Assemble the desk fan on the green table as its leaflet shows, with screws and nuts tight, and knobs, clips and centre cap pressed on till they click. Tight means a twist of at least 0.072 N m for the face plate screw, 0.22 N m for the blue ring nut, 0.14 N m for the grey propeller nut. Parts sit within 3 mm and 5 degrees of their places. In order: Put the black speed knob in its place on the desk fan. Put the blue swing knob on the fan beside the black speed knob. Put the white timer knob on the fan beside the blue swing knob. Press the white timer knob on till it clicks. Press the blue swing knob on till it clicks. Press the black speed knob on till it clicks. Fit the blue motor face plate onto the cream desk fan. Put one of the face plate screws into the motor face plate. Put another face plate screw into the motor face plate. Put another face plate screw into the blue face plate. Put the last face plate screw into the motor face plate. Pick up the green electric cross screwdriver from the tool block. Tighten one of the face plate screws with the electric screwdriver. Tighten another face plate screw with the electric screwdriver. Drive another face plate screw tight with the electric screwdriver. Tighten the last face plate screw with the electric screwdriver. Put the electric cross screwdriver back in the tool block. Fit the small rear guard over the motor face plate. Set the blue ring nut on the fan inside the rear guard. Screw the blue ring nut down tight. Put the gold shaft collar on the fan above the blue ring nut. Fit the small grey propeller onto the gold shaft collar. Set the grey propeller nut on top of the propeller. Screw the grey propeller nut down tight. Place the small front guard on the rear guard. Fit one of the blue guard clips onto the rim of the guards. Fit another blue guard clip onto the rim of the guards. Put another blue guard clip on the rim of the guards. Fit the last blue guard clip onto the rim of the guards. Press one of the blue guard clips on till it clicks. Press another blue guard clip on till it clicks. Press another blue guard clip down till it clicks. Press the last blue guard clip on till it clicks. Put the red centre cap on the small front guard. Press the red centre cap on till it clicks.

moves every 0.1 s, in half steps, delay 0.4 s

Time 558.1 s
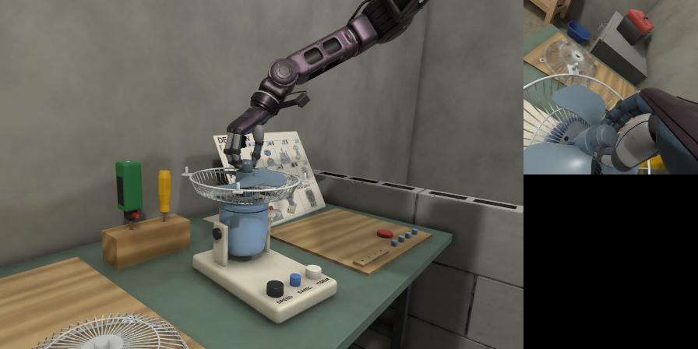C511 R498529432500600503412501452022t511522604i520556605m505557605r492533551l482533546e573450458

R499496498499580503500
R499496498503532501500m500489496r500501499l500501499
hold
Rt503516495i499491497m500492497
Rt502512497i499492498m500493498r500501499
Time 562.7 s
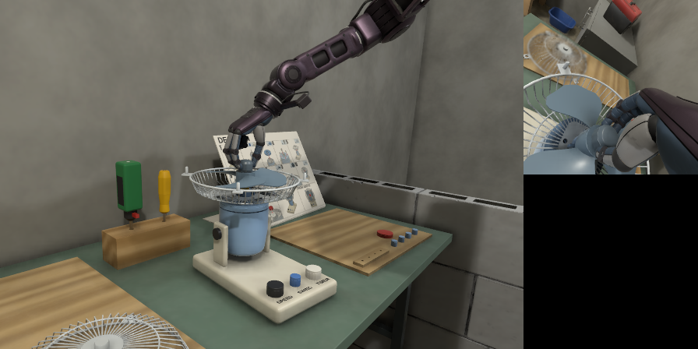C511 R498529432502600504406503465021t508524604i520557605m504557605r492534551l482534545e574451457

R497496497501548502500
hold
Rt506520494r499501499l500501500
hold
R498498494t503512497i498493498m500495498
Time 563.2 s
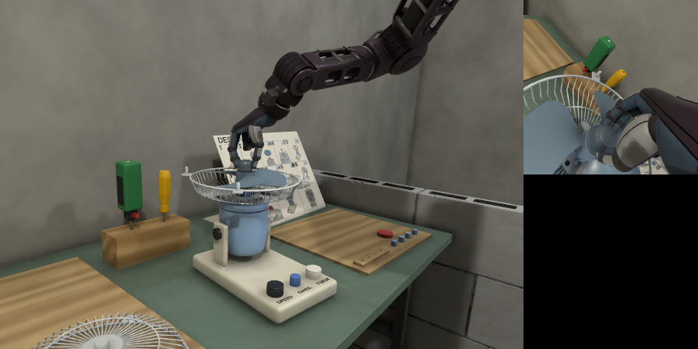C511 R498529432501600498417502556021t511522604i521556605m506556605r492534548l482534543e577468449

R498498494502498499500t501502500i500499500m500499500r501499500l500499500
R498498494500496500500t500498500i500502500m500502500r501499501
R498498494500492500500t500496500i500504500m500504500
R498498496500474500500t501494500i500506500m500507500r500500501l500500501
R500500496500436500500t502494500m500507500r500499502l501498502
R502502499500404500500t502497500i500503500m500504500r500499505l501499504
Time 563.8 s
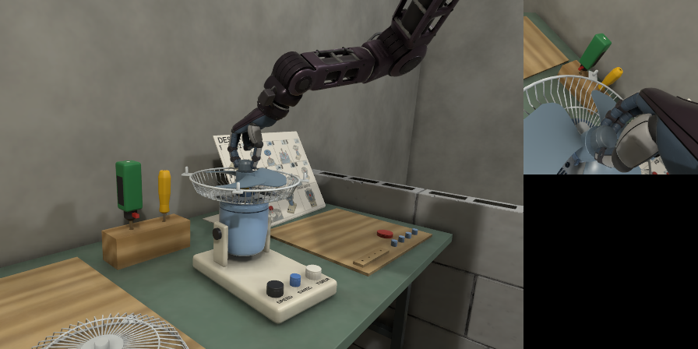C511 R498529432501600498417502556024t510520604i521557606m506557605r492534548l482534543e576468449

R502500499499394503500m500501500e499430538
R500498500497400503500m500499500
R500498500497412503500t500501500i499500500r500500502l500500501
R498498501499424503500l500500501
R497498503501434502500l500500501
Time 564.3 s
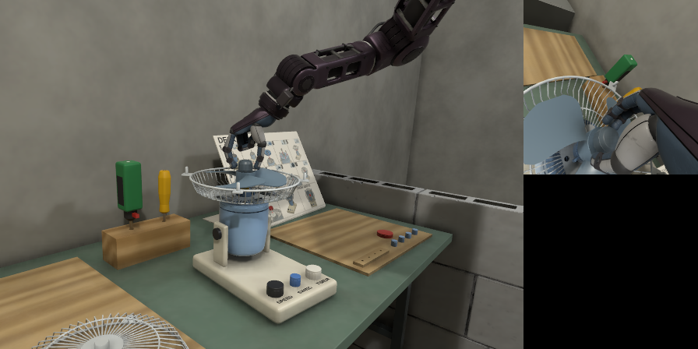C511 R498529432502600499400502507036t512515604i521563605m506564605r492533552l482533546e578459454

R496496502500438500500r499500501l500500501
R498498501500426500500l500500502e478520490
R500498496498408501500
R501498493497390503500r500501501
R498498494497380503500
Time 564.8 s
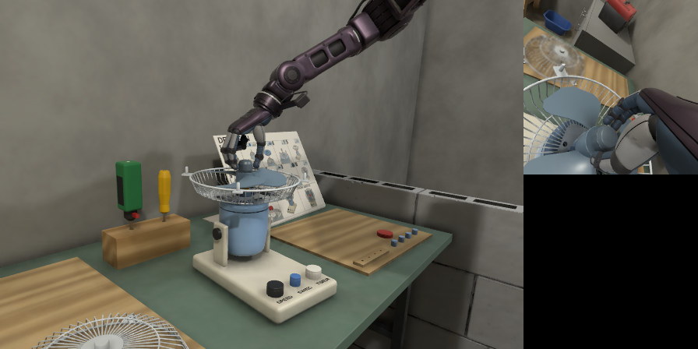C511 R498529433501600499415500448035t513516604i520563605m506563605r492533554l482533548e569448458

R498498496499396503500e419510474
R498498496498438501500
hold
R502498499502496499500
hold
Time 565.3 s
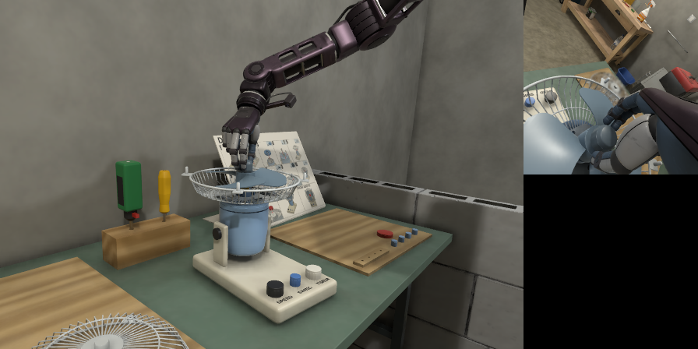C511 R498529432500600498481498402035t513516604i520563605m506563605r492534556l482533550e557455453

hold
R500500496t500505500i500495500m500496500
R501500497500502500500m500495500
R502500499500504500500i500495500
R502498499500506500500t500499500i500495500m500495500
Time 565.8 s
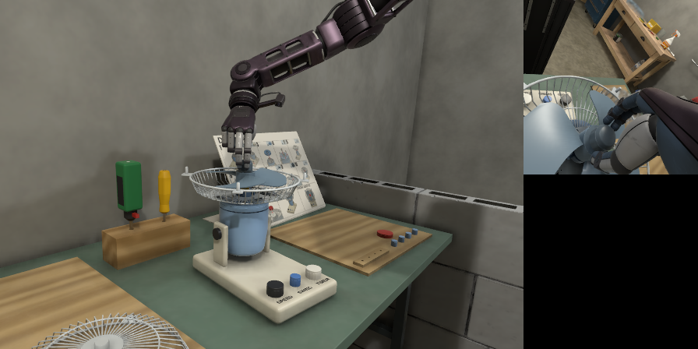C511 R498529433501600498492498400035t513516604i520563605m506563605r492534556l482533550e554454452

R502498499500506500500i500499500m500495500
R501500497500508500500t500502500i500498500m500499500
R502500499502516499500t501509499i500495499m500498499r500500499l500500499
R502500499502550499500t501515497i499492498m499495498r500500497l500500498
R502500499501588497500t502518495i499490497m499493497l501500498
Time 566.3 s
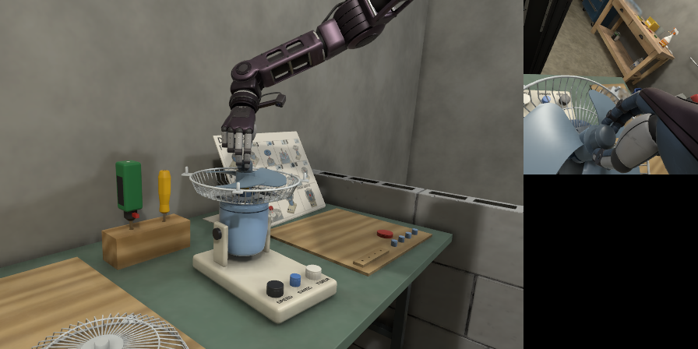C511 R498529432501600498489498401027t512518604i520558606m506557605r492534556l482533550e555454452

R504500498501616497500t502518495m499491497l501501498
R502500499504622498500t502518494i498489496m500491496r500500498l501501498
R504500494509606505500i498489497r500500498
R512502482510592502500r500500498l500500498
R509502492513598501500r500500498l500500498
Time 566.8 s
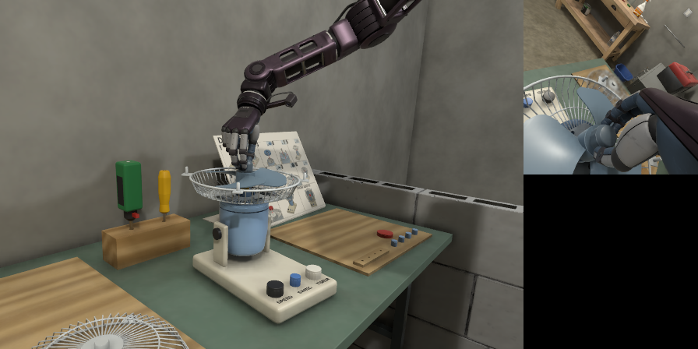C511 R498529433502600499444500417022t512522604i520557605m505557605r492534553l482533548e565453456

R502500499502634499500
R496496502493662503500t508516495i499491497m500488496r500500498l500500498
R496494502492656508500
R497496499498604505500
R497496497501546502500t504517495i498490497m499490497r500501498l500501499
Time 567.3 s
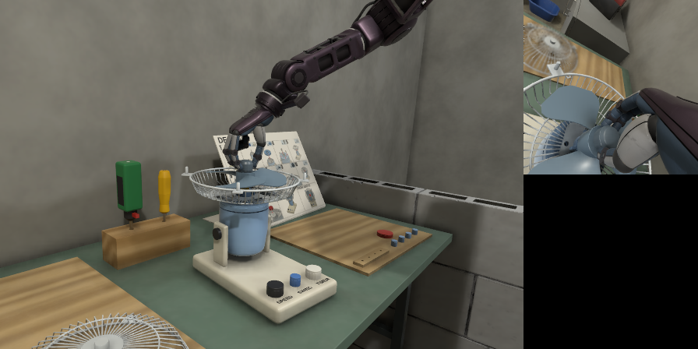C511 R498529432504600504401505487021t509523603i520556605m505558604r492534550l482534545e576455456

R498496496
hold
hold
R498496496502498499500t501510498i499495499m500495499
R498496496502496499500t500501500i500499500m500499500
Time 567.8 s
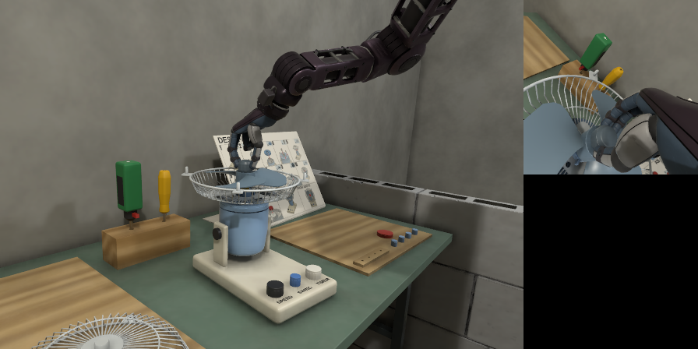C511 R498529432501600498418502557022t513522604i520556605m505556604r492535548l482534543e576467449

R500498496500494500500t500498500i500502500m500502500
R501498497500484500500t500497500i500504500m500504500
R501500497500448500500t500495500i500506500m500506500r500500502l500500501
R502500499498410501500i500505500m501506500r500498503l500499503
R503500501498394501500m501503500r500499505e505430537
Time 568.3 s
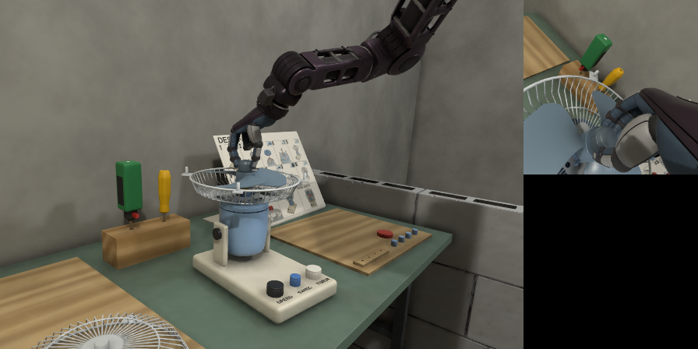C511 R498529432501600498417502555024t513520605i520557605m504557605r492535547l482535543e576467449

R503498501497398503500t500499500r500500503l500499504
R500498500497408503500r500499503
R500498500497422503500r500500502l500500503e455436521
R499498503499434503500
R500498504501440502500r500501502l501499502
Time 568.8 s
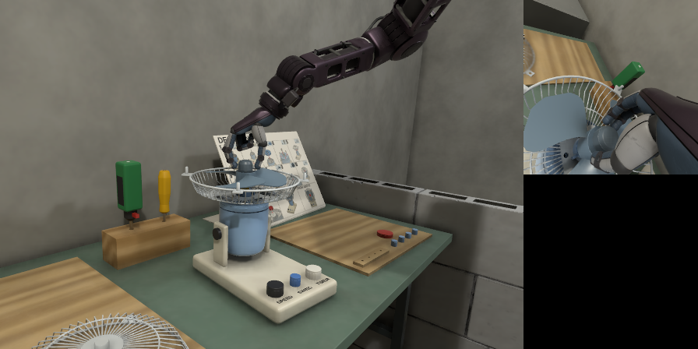C511 R498529432502600498400502495035t513515605i520563605m505563605r492534552l482534546e577456455

R499498503500434500500e484516494
R500498500500416500500
R500498496496396502500
R498498496497384503500
R497498497497386503500e416518471
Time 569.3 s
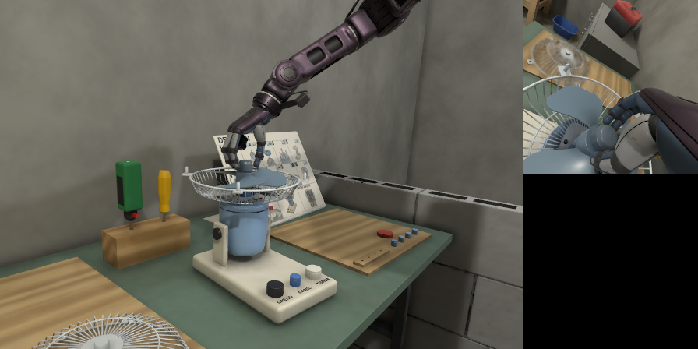C511 R498529433502600499419501442035t513515604i520563605m505563605r492534555l482533550e569448458

R497498497499420503500
R499498498500462500500
hold
hold
hold
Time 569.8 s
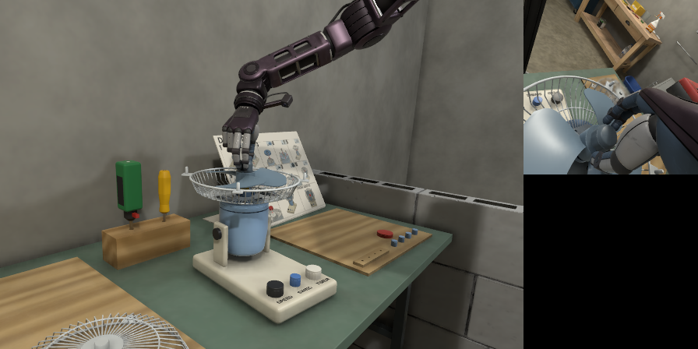C511 R498529433500600498488498401035t513515604i520563605m505563605r492534555l482532550e555454452

hold
hold
R498500496
hold
hold
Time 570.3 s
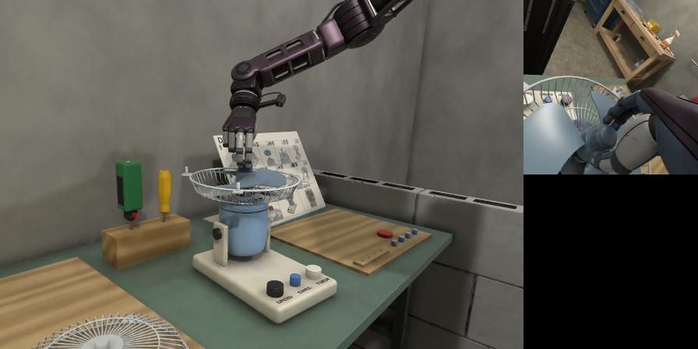C511 R498529433501600498491498400035t513515604i520563605m505563605r492534555l482532550e554454452

hold
Rt500505500i500495500m500495500
R501500497500502500500
R503498497500504500500t500505500i500495500
R503498497500506500500t500504500i499500500m500495500
R501498497500508500500t500504500m500495500
R501500497500510500500t500504500i500501500m500501500
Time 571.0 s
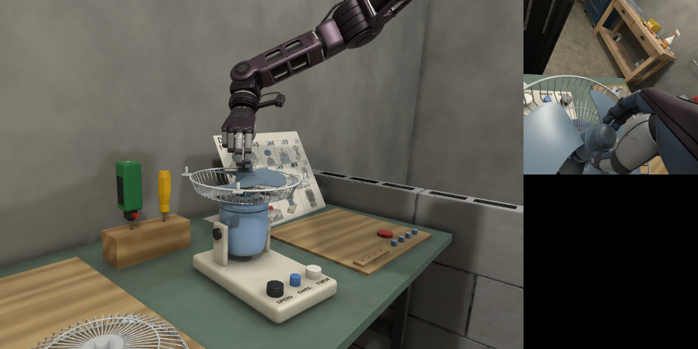C511 R498529433501600498491498400031t513517605i520561605m505561605r492534555l482532550e554454452

R501500497502534499500t500505499i500496500m500498499
R502500499504574498500t501512497i500492499m500494498r500500498l500500498
R503500497503606497500t502518494i499489497m499490496
R504500498502620499500t503519493m499490496r500500497l501500498
R504500498507612506500t504520493i498488496m499489496l501500498
